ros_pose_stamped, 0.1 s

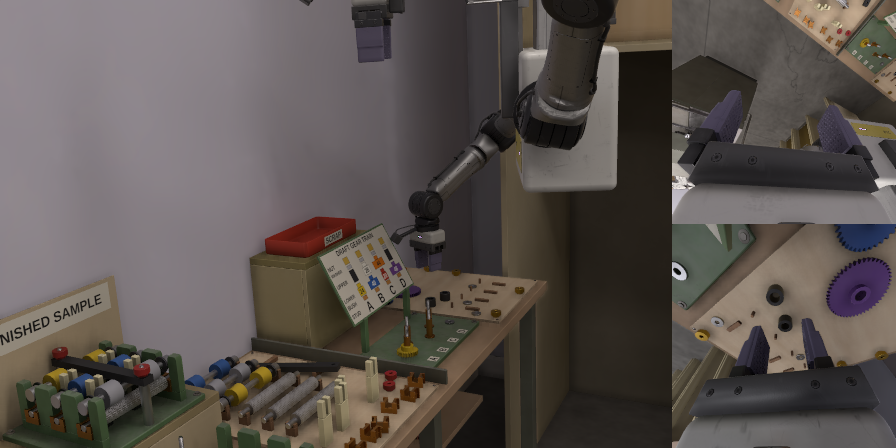R 320 -414 117, -1 1 -100, 72 -69 -1, 42. L 327 461 729, 0 0 -100, 0 -100 0, 94. Base. Camera 173 1678 756, 18 -95 -23, -98 -17 -7
right_pose: {position: {x: 0.3205, y: -0.4141, z: 0.1170}, orientation: {x: -0.920, y: -0.391, z: 0.001, w: 0.004}}
right_gripper: {position: 0.0424}
left_pose: {position: {x: 0.3271, y: 0.4611, z: 0.7291}, orientation: {x: 1.000, y: 0.000, z: 0.000, w: 0.000}}
left_gripper: {position: 0.0940}
base: {forward: 0.0000, left: 0.0000, turn_left: 0.000}

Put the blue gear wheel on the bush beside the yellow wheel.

right_pose: {position: {x: 0.3774, y: -0.4259, z: 0.1180}, orientation: {x: -0.906, y: -0.423, z: -0.001, w: -0.002}}
left_pose: {position: {x: 0.3271, y: 0.4613, z: 0.7293}, orientation: {x: 1.000, y: 0.000, z: 0.000, w: 0.001}}
